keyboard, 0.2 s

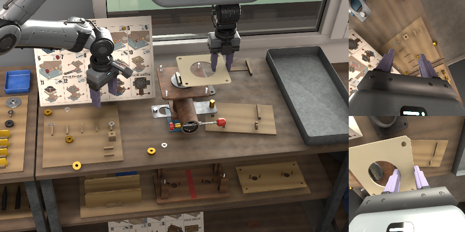R 195 1044 1333, 1 100 -1, 99 -1 16, 39. L -178 1076 1199, 0 100 0, -59 0 -81, 65. Base. Camera 2075, 3 69 72, 100 -4 0

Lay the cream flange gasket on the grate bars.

R> a8 f6 s2 x10
